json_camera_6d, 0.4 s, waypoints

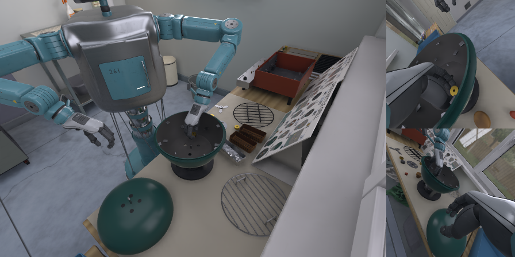R -314 52 682, 15 73 66, 97 3 -25, 33, tips 15 23 124, 23 71 125, 7 71 125. L 2 14 835, 7 67 74, 49 -66 56, 29, tips 16 -26 124, 24 -69 125, 6 -69 125. Base. Camera 1492, -5 -73 -68
{"right": {"position": [-0.314, 0.052, 0.682], "rotation": [0.198, -0.679, 0.707, 0.969, 0.025, -0.247], "gripper": 0.033, "thumb": [0.015, 0.023, 0.124], "index": [0.023, 0.071, 0.125], "middle": [0.007, 0.071, 0.125]}, "left": {"position": [0.002, 0.014, 0.835], "rotation": [-0.866, -0.325, 0.379, 0.495, -0.663, 0.562], "gripper": 0.029, "thumb": [0.016, -0.026, 0.124], "index": [0.024, -0.069, 0.125], "middle": [0.006, -0.069, 0.125]}, "base": [0.000, 0.000, 0.000]}

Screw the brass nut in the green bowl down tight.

{"right": {"position": [-0.314, 0.052, 0.683], "rotation": [0.198, -0.678, 0.708, 0.969, 0.026, -0.246], "gripper": 0.033, "thumb": [0.015, 0.023, 0.124], "index": [0.023, 0.071, 0.125], "middle": [0.007, 0.071, 0.125]}, "left": {"position": [0.000, 0.016, 0.837], "rotation": [-0.983, 0.169, -0.071, -0.172, -0.719, 0.673], "gripper": 0.029, "thumb": [0.015, -0.024, 0.124], "index": [0.024, -0.069, 0.125], "middle": [0.005, -0.069, 0.125]}, "base": [0.000, 0.000, 0.000]}
